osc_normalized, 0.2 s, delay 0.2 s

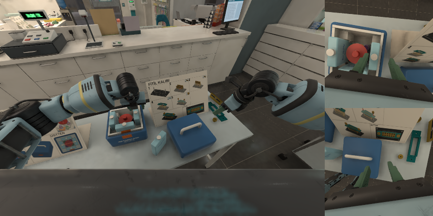R 454 -281 220, 28 24 -93, 65 -76 0, 50. L 503 142 183, 32 5 -94, 17 -98 1, 58. Base. Head 0 47. Camera 93 1 620, 68 0 -73, 0 -100 0

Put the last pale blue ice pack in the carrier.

[0.000, 0.000, 0.000, 0.000, 0.000, 0.000, 0.10, -0.151, -0.161, -0.046, 0.003, 0.006, -0.231, -0.05, 0.000, 0.000, 0.000, 0.000, 0.000]
